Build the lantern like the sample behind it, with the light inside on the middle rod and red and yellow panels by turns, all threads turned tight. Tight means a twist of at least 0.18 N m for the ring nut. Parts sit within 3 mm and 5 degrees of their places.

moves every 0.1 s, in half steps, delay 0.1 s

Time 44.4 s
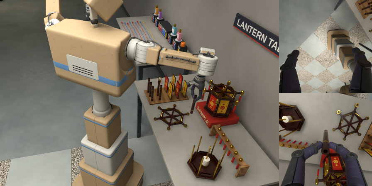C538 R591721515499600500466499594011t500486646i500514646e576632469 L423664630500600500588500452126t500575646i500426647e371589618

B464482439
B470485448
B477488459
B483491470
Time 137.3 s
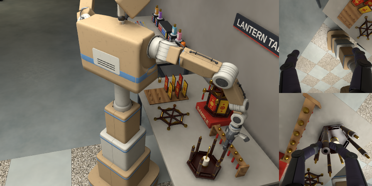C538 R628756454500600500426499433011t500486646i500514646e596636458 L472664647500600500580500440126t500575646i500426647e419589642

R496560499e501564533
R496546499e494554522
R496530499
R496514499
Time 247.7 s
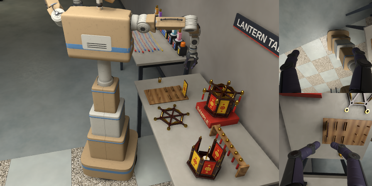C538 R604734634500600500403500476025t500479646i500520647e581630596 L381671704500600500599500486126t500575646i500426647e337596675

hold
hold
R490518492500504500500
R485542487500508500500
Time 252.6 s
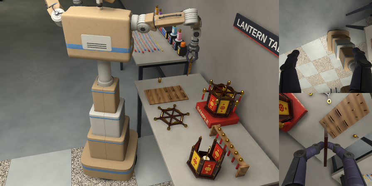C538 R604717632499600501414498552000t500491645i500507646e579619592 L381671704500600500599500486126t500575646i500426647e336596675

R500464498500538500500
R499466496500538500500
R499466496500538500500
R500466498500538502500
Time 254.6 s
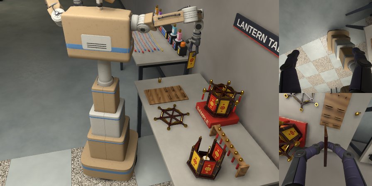C538 R605703629500600502459498591000t500491645i500507646e577614585 L382671705500600499599500485126t500575646i500426647e338596675

R506500489 B476476449
B471471438
B467467431
L498500500 B463464424
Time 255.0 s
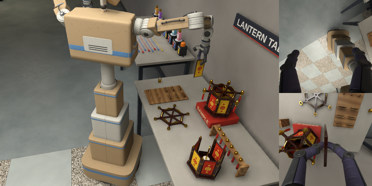C538 R615703594500600503472497596000t500491645i500507646e580613555 L404671700500600500596500472126t500575646i500426647e356596677

B462464422
B463465423
B464466426
R493494504 B467468431
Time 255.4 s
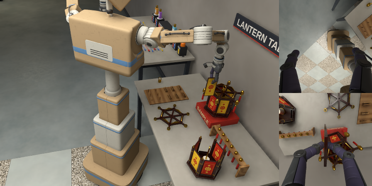C538 R620704537500600503494497600000t500491645i500507646e577613507 L438671687499600500587500451126t500575646i500426647e386596676

B471471439
B476476449
B482482463
B488488475
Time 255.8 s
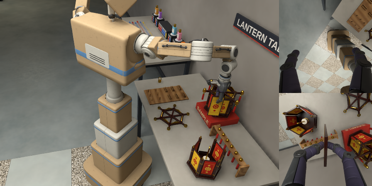C538 R614703492501600503512497599000t500491645i500507646e567613470 L462671672499600500577500436126t500575646i500426647e408596670

B495495489
hold
hold
hold
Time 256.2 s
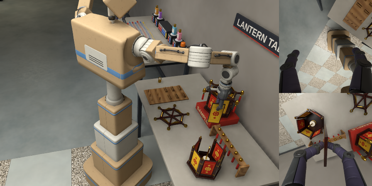C538 R611703481501600503516497599000t500491645i500507646e563613461 L467671668500600500574500433126t500575646i500426647e414596668

hold
hold
hold
hold
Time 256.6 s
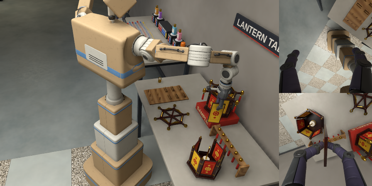C538 R611703481501600503516497599000t500491645i500507646e563613461 L467671667500600500574500433126t500575646i500426647e414596668

hold
hold
hold
R491520498
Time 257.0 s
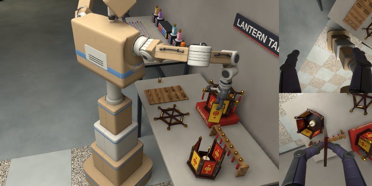C538 R611703481501600502516497599000t500491645i500507646e563613461 L467671668500600500574500433126t500575646i500426647e414596668

R487544499498502500500
R490570500
R494580499
R496572499
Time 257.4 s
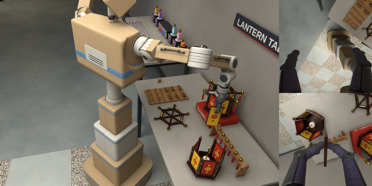C538 R610712481500600502517498599000t500491645i500507646e565617461 L467671668500600500574500433126t500575646i500426647e414596668

R496552499
R496526499
hold
hold
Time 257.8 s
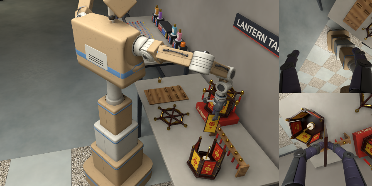C538 R610724481500600502517498598000t500491645i500507646e567623462 L467671668500600500574500433126t500575646i500426647e414596668

hold
hold
hold
R498498500
hold
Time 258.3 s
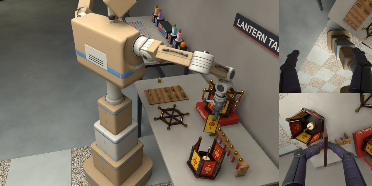C538 R610724481501600502517498598000t500491645i500507646e567623462 L467671668500600500574500433126t500575646i500426647e414596668

R498496500
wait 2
Ri500471483
R496510499
R496534499
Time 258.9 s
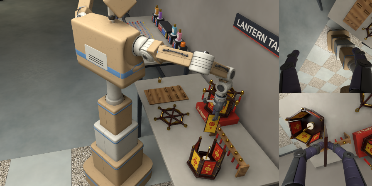C538 R610724481501600502517498598000t500491645i500507646e567623462 L467671668500600500574500433126t500575646i500426647e414596668

R496562499
R496584499
R496600499
R496604499
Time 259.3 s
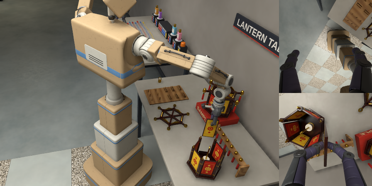C538 R610737481500600502517498598000t500491645i500507646e570631464 L467671668500600500574500433126t500575646i500426647e414596668

R494600501
R496584501
R496564499
R496548499
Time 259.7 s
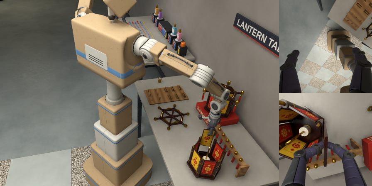C538 R610757481500600502517498598000t500491645i500507646e573646469 L467671668500600500574500433126t500575646i500426647e414596668

R498526498
R498508498
hold
R496496501
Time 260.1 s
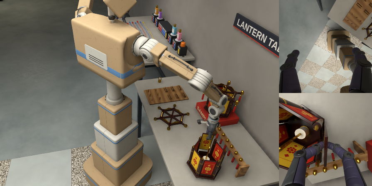C538 R610765481500600502517498599000t500491645i500507646e574652472 L467671668500600500574500433126t500575646i500426647e414596668

hold
R497496495
R495498487
R494498479
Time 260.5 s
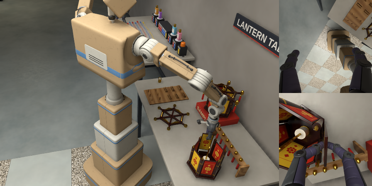C538 R610765481501600502517498598000t500491645i500507646e574652471 L467671668500600500574500433126t500575646i500426647e414596668

R493496477
R494496481500498498500
hold
hold
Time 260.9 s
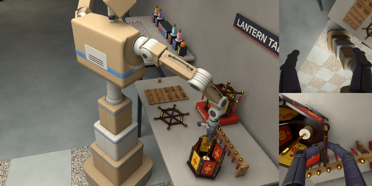C538 R609765476501600501517498599000t500491645i500507646e573651470 L467671668500600500574500433126t500575646i500426647e414596668

hold
R496498501
R496500503
R496502503
R498504502
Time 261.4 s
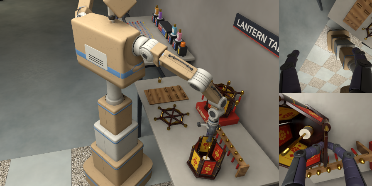C538 R609765476501600501516498599000t500491645i500507646e573651470 L467671668500600500574500433126t500575646i500426647e414596668

R496506501
R496508499
R498508498
R498508500
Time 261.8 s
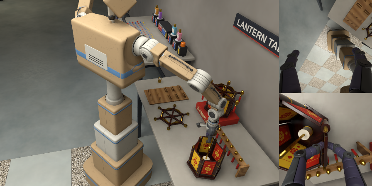C538 R609767477501600501516498599000t500491645i500507646e573653471 L467671668500600500574500433126t500575646i500426647e414596668

R496508501
R496508499
R496510499
R498508500
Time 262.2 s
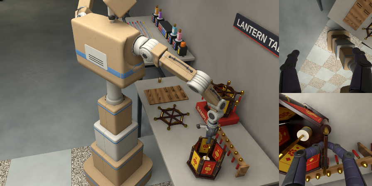C538 R609770477501600501516498599000t500491645i500507646e573655472 L467671668500600500574500433126t500575646i500426647e414596668

R498508500
R496506501
R496502501
R496496499
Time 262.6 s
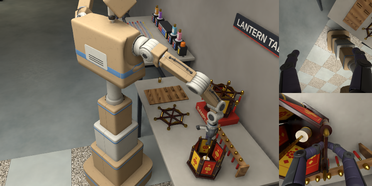C538 R609772477501600501516498599000t500491645i500507646e573658473 L467671668500600500574500433126t500575646i500426647e414596668

hold
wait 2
R496496501
hold
Rt500515492i500478488
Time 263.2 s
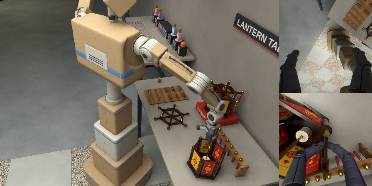C538 R609772477501600501516498599000t500491645i500507646e573658473 L467671668500600500574500433126t500575646i500426647e414596668

Rt500505498i500492497
Rt500499500i500501500
Rt500497500i500503500
Rt500495500i500505500
Rt500492500i500508500
Rt500494500
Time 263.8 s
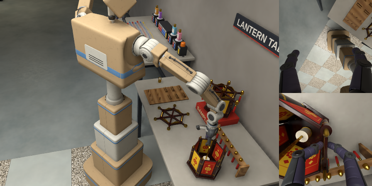C538 R609772477501600501516498599008t500487645i500512646e573658473 L467671668500600500574500433126t500575646i500426647e414596668

Rt500497500i500504500
R496492501
R496474501
R498450498t500494501i500507500
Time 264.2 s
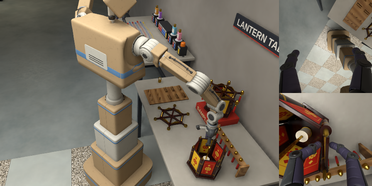C538 R609771477501600501516498599018t500482645i500517647e573657473 L467671668500600500574500433126t500575646i500426647e414596668

R498420498t500482501i500519500
R496402503500498502500t500476500i500524500
R495392513500494502500t500482500
R492392528500490502500
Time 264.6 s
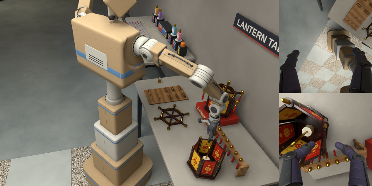C538 R609755477501600501515499599055t500463646i500535647e573645468 L467671668500600500574500433126t500575646i500426647e414596668

R486408552500490500500
R483424573500490500500i500502500
R480450592500488502500
R478470603500490502500
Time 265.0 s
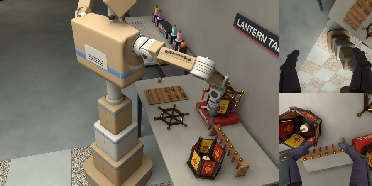C538 R607738489502600501508499600067t500458646i500541647e571632465 L467671668500600500574500433126t500575646i500426647e414596668

R475494605500492502500
R473510604500492502500
R466524603500492500500
R461534598500492500500
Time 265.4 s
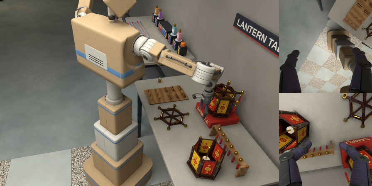C538 R602738511500600501502499600067t500458646i500542647e575641470 L467671668500600500574500433126t500575646i500426647e414596668

R458546591500492500500
R459552586500492500500
R456558581500490500500
R453562579500490500500
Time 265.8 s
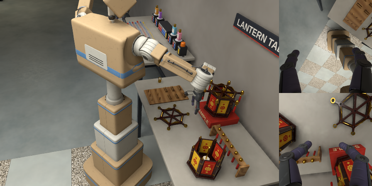C538 R594748530500600501496499600067t500458646i500542647e578657481 L467671668500600500574500433126t500575646i500426647e414596668

R452566575500490500500
R454568571500490498500
R453570569502490498500
R453572567502490500500
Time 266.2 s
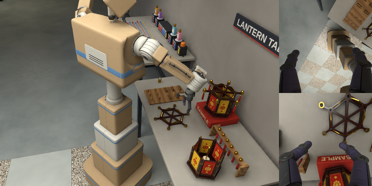C538 R585763545500600500488500599067t500458646i500542647e577671495 L467671668500600500574500433126t500575646i500426647e414596668

R452574563500490500500
R452574563500492498500
R453572561500492498500e468540574
R457570556502492500500e466534574
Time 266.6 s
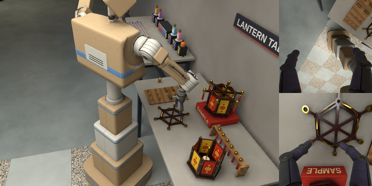C538 R576779559499600500482500598067t500458646i500542647e571682510 L467671668500600500574500433126t500575646i500426647e414596668

R467554546502494500500
R472538532
R485518517502498498500
hold
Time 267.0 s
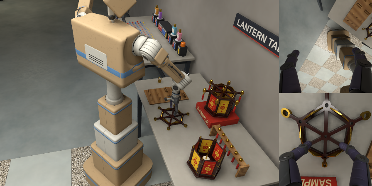C538 R569790568499600500478500598067t500458646i500542647e565687522 L467671668500600500574500433126t500575646i500426647e414596668

hold
R499496496500500500500
hold
hold
R498514498
